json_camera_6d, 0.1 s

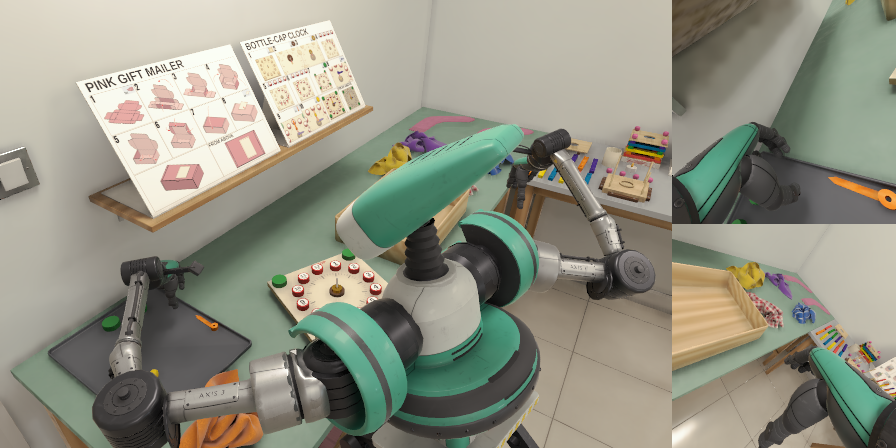R 498 -83 1258, -3 84 54, 11 -54 84, 96, tips 15 -12 123, 21 106 124, 4 106 125, -13 107 122, -28 104 102. L -394 174 1121, -2 76 65, 15 64 -75, 45, tips 15 -16 124, 24 -77 126, 6 -77 125, -10 -40 66, -22 -39 60. Base. Camera 824, 1 -84 -55
{"right": {"position": [0.498, -0.083, 1.258], "rotation": [-0.993, -0.083, 0.081, 0.113, -0.538, 0.835], "gripper": 0.096, "thumb": [0.015, -0.012, 0.123], "index": [0.021, 0.106, 0.124], "middle": [0.004, 0.106, 0.125], "ring": [-0.013, 0.107, 0.122], "little": [-0.028, 0.104, 0.102]}, "left": {"position": [-0.394, 0.174, 1.121], "rotation": [0.989, -0.083, 0.122, 0.146, 0.642, -0.752], "gripper": 0.045, "thumb": [0.015, -0.016, 0.124], "index": [0.024, -0.077, 0.126], "middle": [0.006, -0.077, 0.125], "ring": [-0.010, -0.040, 0.066], "little": [-0.022, -0.039, 0.060]}, "base": [0.000, 0.000, 0.000]}

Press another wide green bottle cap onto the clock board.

{"right": {"position": [0.498, -0.084, 1.259], "rotation": [-0.993, -0.083, 0.081, 0.113, -0.538, 0.835], "gripper": 0.096, "thumb": [0.015, -0.012, 0.123], "index": [0.021, 0.106, 0.124], "middle": [0.004, 0.106, 0.125], "ring": [-0.013, 0.107, 0.122], "little": [-0.028, 0.104, 0.102]}, "left": {"position": [-0.453, 0.177, 1.122], "rotation": [0.986, -0.083, 0.143, 0.163, 0.606, -0.779], "gripper": 0.045, "thumb": [0.015, -0.016, 0.124], "index": [0.024, -0.076, 0.126], "middle": [0.007, -0.077, 0.125], "ring": [-0.010, -0.040, 0.066], "little": [-0.022, -0.040, 0.059]}, "base": [0.000, 0.000, 0.000]}
